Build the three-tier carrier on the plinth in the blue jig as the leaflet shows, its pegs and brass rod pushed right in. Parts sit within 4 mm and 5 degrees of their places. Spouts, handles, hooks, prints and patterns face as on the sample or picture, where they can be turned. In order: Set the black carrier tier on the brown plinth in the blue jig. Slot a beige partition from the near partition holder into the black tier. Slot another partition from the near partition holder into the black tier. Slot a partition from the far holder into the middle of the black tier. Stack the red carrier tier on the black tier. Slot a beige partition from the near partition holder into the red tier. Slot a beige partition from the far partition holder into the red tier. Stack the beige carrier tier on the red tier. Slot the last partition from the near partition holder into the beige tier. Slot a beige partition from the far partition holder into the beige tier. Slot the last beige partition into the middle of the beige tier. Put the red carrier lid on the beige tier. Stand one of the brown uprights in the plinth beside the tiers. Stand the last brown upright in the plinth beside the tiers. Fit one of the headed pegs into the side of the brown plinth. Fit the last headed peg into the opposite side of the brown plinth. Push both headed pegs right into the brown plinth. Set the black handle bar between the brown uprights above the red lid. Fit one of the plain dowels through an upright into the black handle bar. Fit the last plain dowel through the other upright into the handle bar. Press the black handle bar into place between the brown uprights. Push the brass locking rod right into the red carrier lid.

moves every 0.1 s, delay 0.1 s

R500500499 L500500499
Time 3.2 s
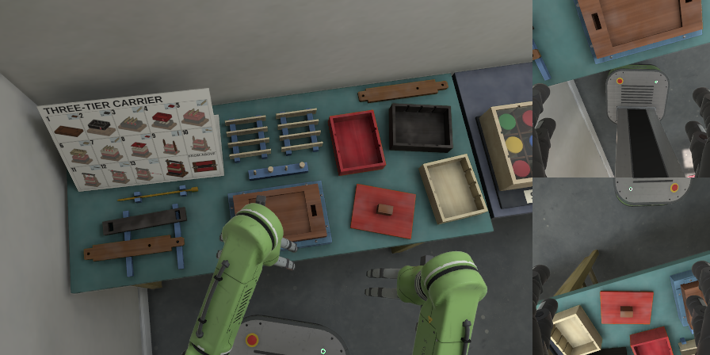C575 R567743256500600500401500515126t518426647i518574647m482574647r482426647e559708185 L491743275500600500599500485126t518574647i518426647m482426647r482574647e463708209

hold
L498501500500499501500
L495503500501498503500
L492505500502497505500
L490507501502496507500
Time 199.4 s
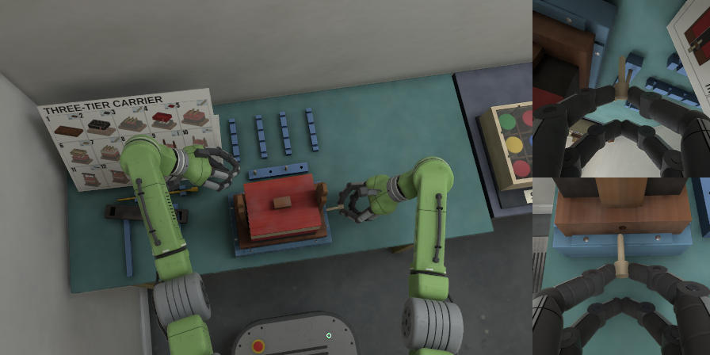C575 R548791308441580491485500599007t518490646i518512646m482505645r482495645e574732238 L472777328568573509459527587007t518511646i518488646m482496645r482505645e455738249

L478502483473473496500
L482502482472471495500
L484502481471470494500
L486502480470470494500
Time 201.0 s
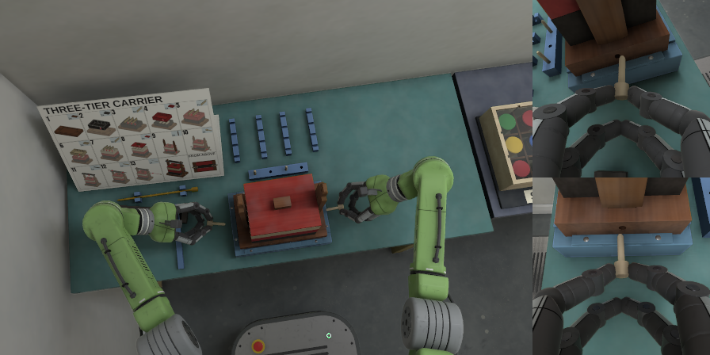C575 R548791308441581491485500599007t518490646i518512646m482505645r482495645e574732238 L457788297574566510497518402007t518511646i518488646m482496645r482505645e451731228

L510505496486487513500
L507502498492493511500
L503501500496497506500
hold
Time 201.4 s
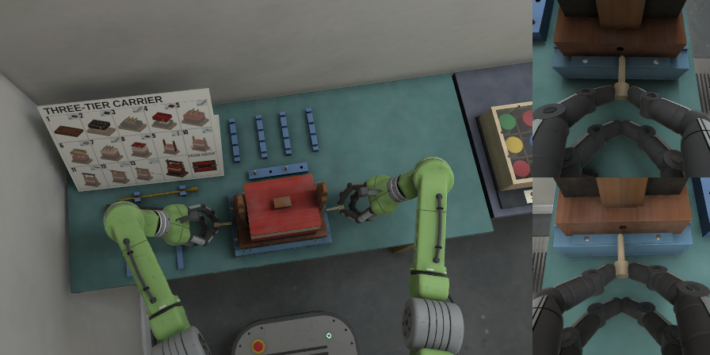C575 R548791308441580491485500599007t518490646i518512646m482505645r482495645e574732238 L460791296560579508514500401007t518511646i518488646m482496645r482505645e458730223

hold
L500499499
hold
R498499499501501498500 L503498499500500502500
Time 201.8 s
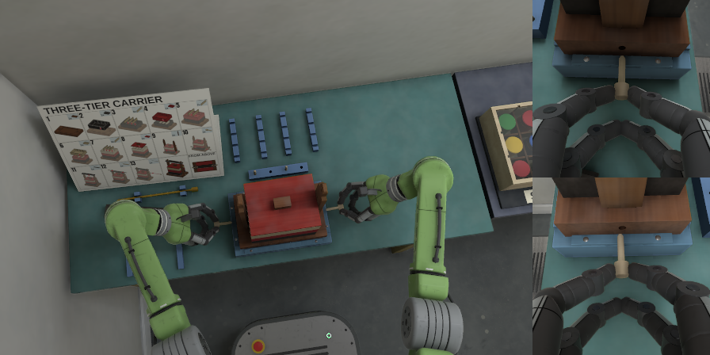C575 R548791308441581491485500599007t518490646i518512646m482505645r482495645e574732238 L460791296560580508514500401007t518511646i518488646m482496645r482505645e458730223

R495498499501502497500 L505498500500500503500
R493498498501501497500 L506498500500500503500
R493499498e497504497 L506499500500500503500
R493500499500501499500e498507499 L506499500500500502500e502501499
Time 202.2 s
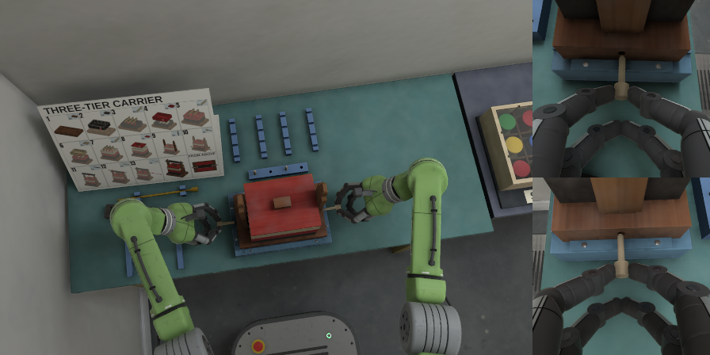C575 R546791308444583493487500599007t518490646i518512646m482505645r482495645e573732236 L462791296557582508514500401007t518511646i518488646m482496645r482505645e459730222

R494501499 L506500500
L505500500
L505500500
hold
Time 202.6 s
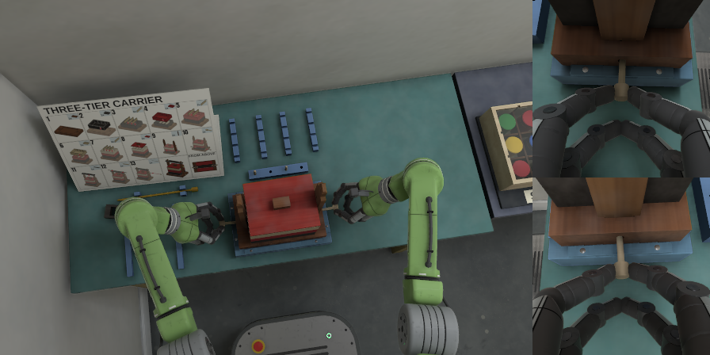C575 R545791308445583493488500599007t518490646i518513646m482505645r482495645e572734235 L464791297555583508514500401007t518511645i518488646m482496645r482505645e460730222

hold
hold
Ri499467481
Ri499467481
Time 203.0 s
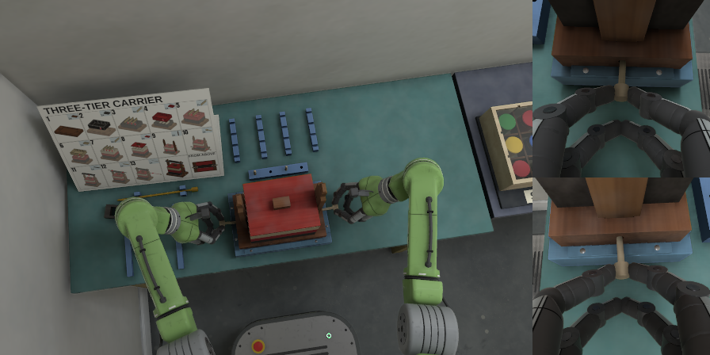C575 R544791308445583493488500599007t518490646i518513646m482505645r482495645e572734236 L464791297556583508514500401007t518511645i518488646m482496645r482505645e460730222

Rt501522488i499467481
Ri499467481
Ri499467481
R498501498500500501500i499467481 L504502499500500499500
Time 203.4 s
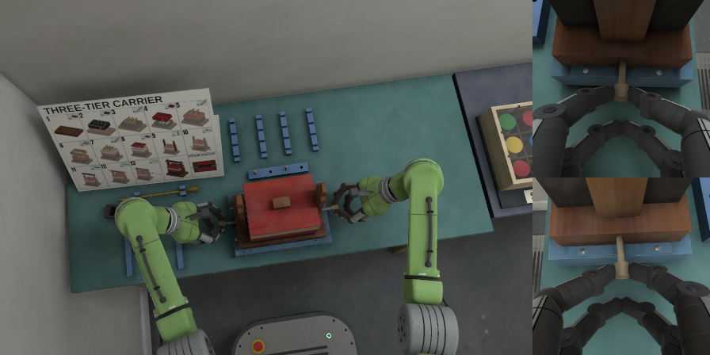C575 R544791308445583493488500599007t518490646i518513646m482505645r482495645e572734236 L464791297556583508514500401007t518511645i518488646m482496645r482505645e460730222

R497502498500500504500i498467481 L504503499500500496500
R496504498499500507500i498467481 L504505499501500493500
R495505499498500509500i498467481 L504506500502500491500
R495506499498500510500i498467481 L504506500501500491500
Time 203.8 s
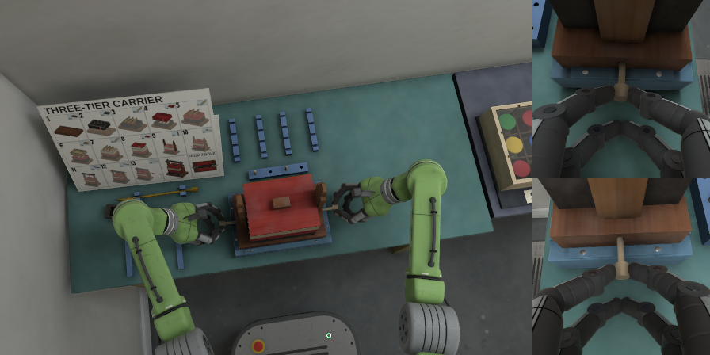C575 R544792308439579493488500599007t518490646i518513646m482505645r482495645e573734236 L464792297561579509514500401007t518511645i518488646m482496645r482505645e459731222

R494505498499500510500i498467481 L505505500501500490500
R494504498499500509500i498467481 L506505499501500491500
R494502498500500504500i498467481 L507503499501500496500i499532482
R493500498501500499500i498467481 L507500500500500501500
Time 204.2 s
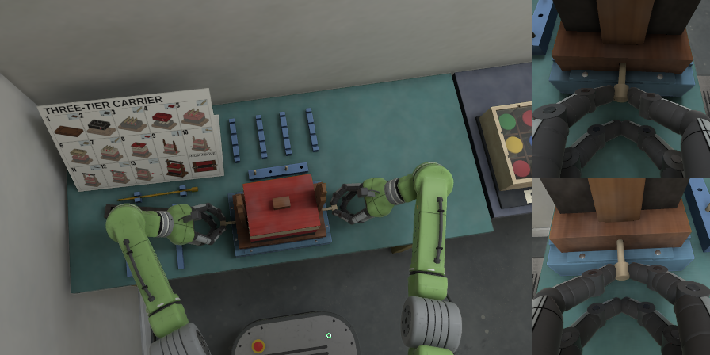C575 R543793308430571491488501599007t518490646i518513646m482505645r482495645e575735238 L465793297570570510514500401007t517511645i518488646m482496645r482505645e457732224

L507499500500500502500
hold
hold
hold
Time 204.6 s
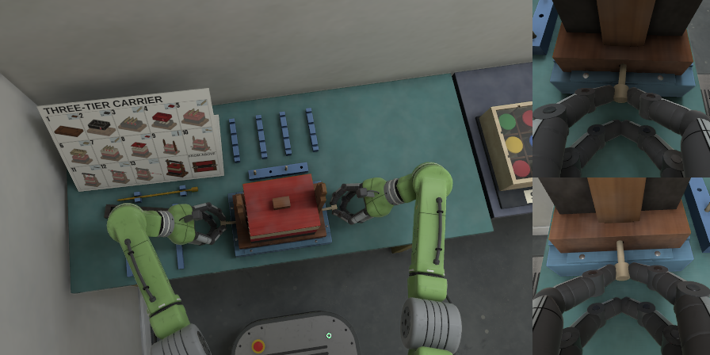C575 R543793308431572492488500599007t517490646i518513646m482505645r482495645e574735238 L465793297569572510515500401007t517510645i518488646m482496645r482505645e457732224

hold
hold
R497500498500499499500 L503501499500501501500
R499500499500499498500t501517491i500474487m500477486r500522487 L501501498500500502500t501484492i500526487m500522487r500478487
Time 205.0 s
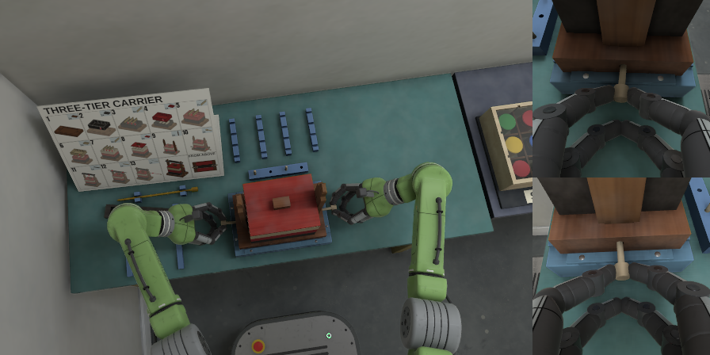C575 R543793308431572492488500599007t517490646i518513646m482505645r482495645e574735238 L465793297569572510514500401007t517510645i518488646m482496645r482505645e457732224

R500500499t500506497i500490496m500492496r500508496 L501501498t500494498i500509497m500508497r500492497
Rt499500500i500501500m500501500r500499500 L500501498t499500500i500499500m500499500r500501500
R501500498t500499500i500501500m500501500r500499500 Lt500501500r500501500
R502500499t500498500i500501500m500501500r500499500 L499500499t500502499i500499499m500499499r500501499
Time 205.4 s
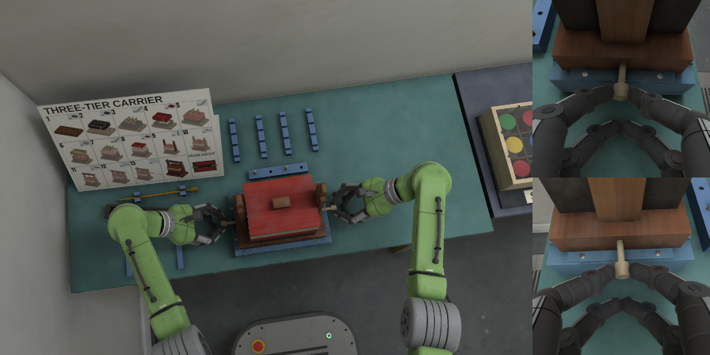C575 R543793308432573491487500599010t517489646i518515647m482506646r482493645e574735238 L464793297568573510515500401010t517512646i518486647m482494646r482507646e457732223

R506501500t500498500i500501500m500502500r500498500 L494500498t500502499i500499499m500498499r500502499
R510500501t501500500i500499500m500498501r500500501 L490500498t501502501i500500501m500501501r500499501
R511499501t501499501i500499500m500496501r500503501 L490499498t501503502i500499501
R509499500t501499500r500503501 L492499498t501503501m500503501
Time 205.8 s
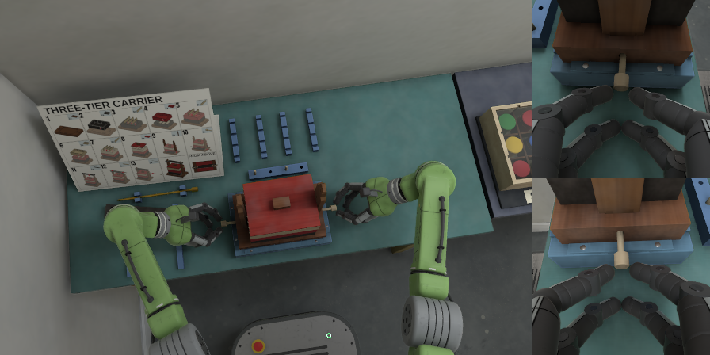C575 R546793308432573491487500599013t518487646i518515647m482507647r482492646e575735239 L462793296568573510514500401014t518515646i518485647m482493646r482508646e456732224

R505499499t500501500i500498500m500498499r500501500 L495499498i500499500m500503500r500496500
Rt500510496i500486494m500486492r500513493 Lt500491497i500514495m500512494r500488495
Rt500502500i500498500m500498499r500504499 Lt500498501i500503500m500502500r500497500
Rt500503501i500497501r500503500 Lt500497501i500504501m500502500r500497500
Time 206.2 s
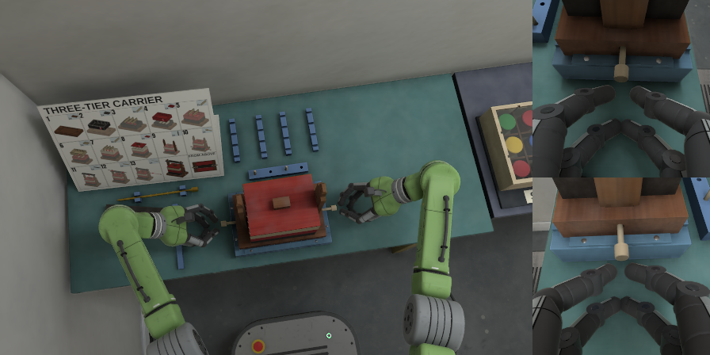C575 R548793309432573491487500599000t518492645i518508644m482505646r482493646e576734239 L460793296568573510514500401006t518512645i518490645m482495647r482506647e455732224

Rt500501502i500500502 Lt500498501i500501502
Rt500504501i500497501 Lt500495500i500504500r500497499
Rt500504500i500495500 Lt500495500i500506500
Rt500506497i500491496m500488495r500512495 Lt500495500
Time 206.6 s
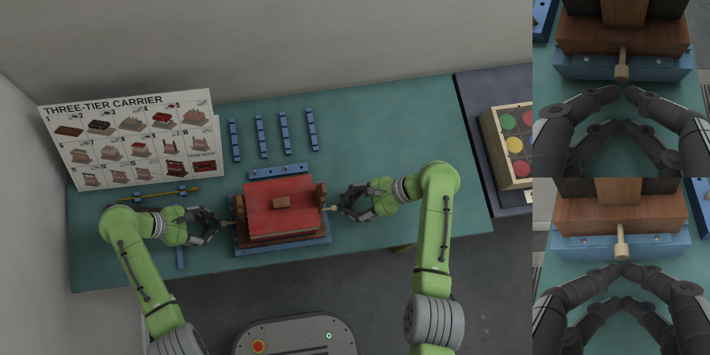C575 R548793309432573491487500599000t518493647i518508647m482506647r482493647e576734239 L460793296568573510514500401001t518509647i518492647m482493648r482507648e455732224

R499499499t500515492i500478488m500476487r500524487 L502499499t500496499i500505498m500508497r500492497
R496499499t500510495i500486493m500484492r500516492 L505499500t500487493i500518490m500521489r500479489
R492499499t500502499i500497498m500494497r500506497 L508499501t500493496i500511494m500513494r500487494
R489500498 L511499501t500497499i500505498m500507497r500493497
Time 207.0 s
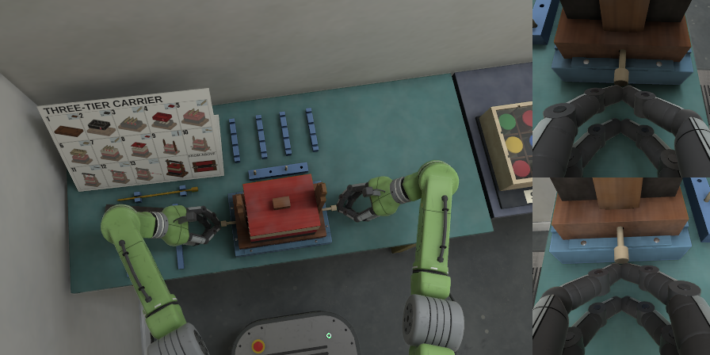C575 R547793309432573491487500599000t518495646i518506646m482505647r482495647e576735239 L461793296567573510515500401000t518506646i518495646m482495647r482505647e456732224

R485500497i500498499m500494497r500506497 L515499501t500498499i500503499m500506497r500494497
R481501496t500506497i500492498m500489495r500511495 L519501500r500494497
R479501494t500514493i500479491m500477487r500524487 L522503499t500489494i500514494m500518490r500482490
R475501492t500522487i500469483m500466477r500534477 L526503499t500481490i500525487m500529482r500471482
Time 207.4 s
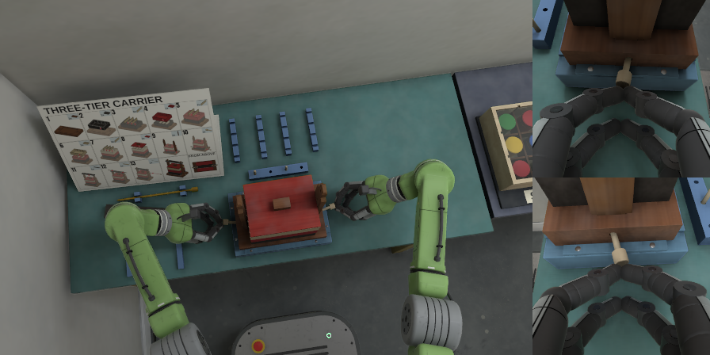C575 R545793310433574492489500599000t518495646i518506643m482506647r482494647e575734238 L463792298567574511515500401000t518507646i518496643m482494647r482506647e457731224

R471502490i500470484 L529503499t500477487i500529484m500534477r500467477
R501498497500500500500i500471486m500465477r500534477 L499498497500500500500r500467478
Li500528486m500535477r500465477
Ri500472484m500467478r500533478 Li500528484m500533478r500467478
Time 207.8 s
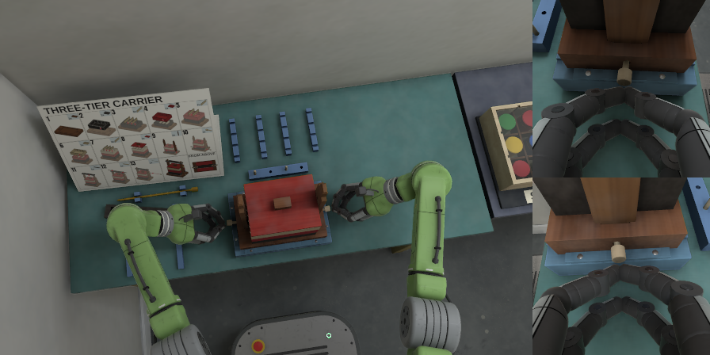C575 R545792309433573493489500599000t518495646i518504643m482505647r482495646e574735238 L462792297567573511516500401000t518507646i518498643m482495646r482505646e458732223

Ri500472483 Li500528483
R500500501
L500500500
Rt501517491i500480489m500475485r500525485 L503500499t501483491i500520489m500525485r500475485
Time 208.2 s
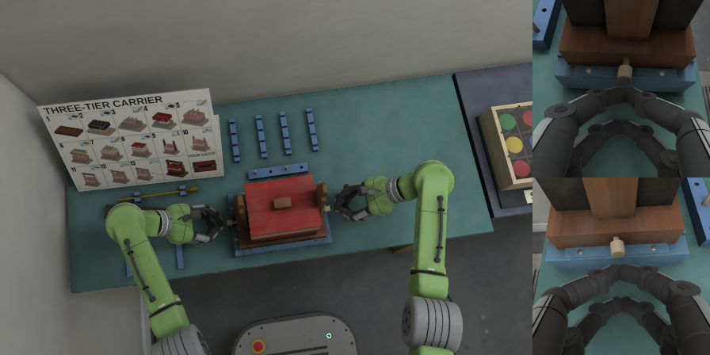C575 R545793309433574492489500599000t518494646i518503644m482505647r482495646e575734238 L463792297567574511516500401000t518507646i518498644m482495647r482505646e457731224

Rt501509495i500489496m500484492r500515492 L506500499t501490495i500510495m500516492r500485492
Rt501502498i500500501m500495497r500505497 L508500499t500497498i500500501m500505497r500495497
Rt500501499i500501501m500496498r500504498 L508501500501501500500t500498499i500499501m500504498r500496498
Ri500501500m500496498r500504498 L510501501501501499500t500493497i500505498m500510495r500490495
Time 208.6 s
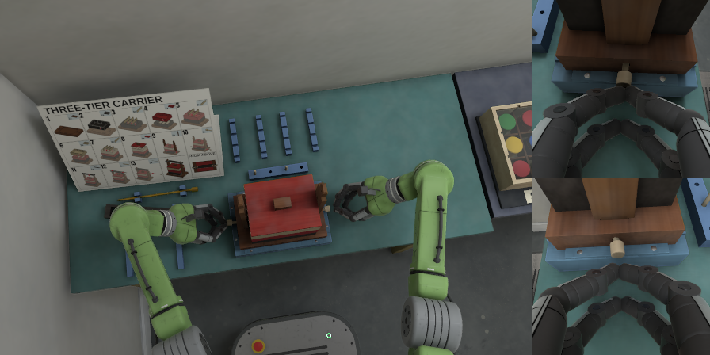C575 R545792309433574492489500599000t518492646i518505645m482506647r482494647e575734238 L465793297566574511516500401000t518509647i518497644m482494647r482506647e458732223

L513502501500501499500t500484491i500517491m500523487r500478487
Rm500496498 L516502500t500476486i500527483m500533478r500467478
L519502500
Ri500499500 L520502501t501476487i500525486
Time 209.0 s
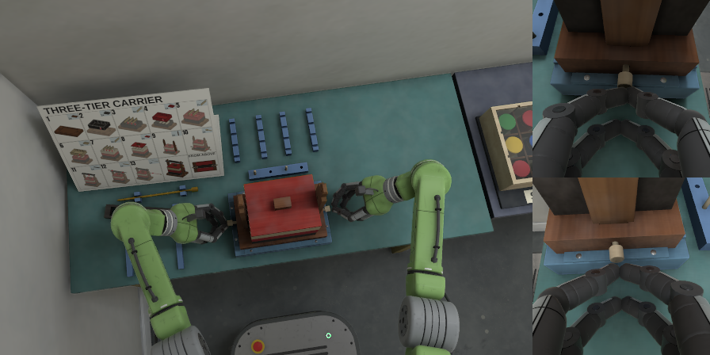C575 R543792309433574492489500599000t518492646i518506645m482506647r482494647e574734238 L466793298567573510515500401000t518508646i518500641m482495646r482505646e458732223

Rr500504498 L519502502500501500500
Lm500533478r500468479
Lt500475486i500525486r500467479
Ri500498500m500496498 L513501501
